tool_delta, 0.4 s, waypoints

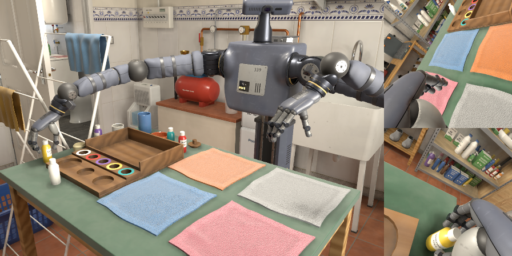R -544 450 1129, 0 100 0, -83 0 -56, 38, tips 15 20 124, 21 73 126, 4 73 125, -12 74 122, -28 76 110. L 279 315 884, 0 100 0, 98 0 17, 96, tips 15 12 123, 21 -106 124, 4 -106 125, -13 -107 122, -28 -104 102. Base. Camera 507, 0 32 95, 100 1 0

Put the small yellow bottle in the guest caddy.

R500500500500500500476t500505500i500493500m500493500r500490500l500489500 L500500500 B500500500
